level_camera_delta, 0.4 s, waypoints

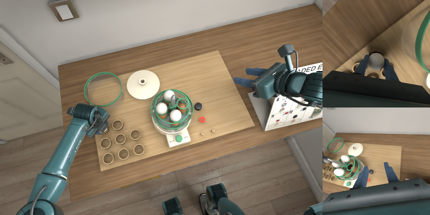R 256 524 308, -44 70 57, 79 0 61, 44. L -270 769 207, -7 100 5, 56 0 83, 42. Base. Camera 1682, -2 93 36, 100 2 0

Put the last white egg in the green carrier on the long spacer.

R500500500 L526417506500492500495 B500500500
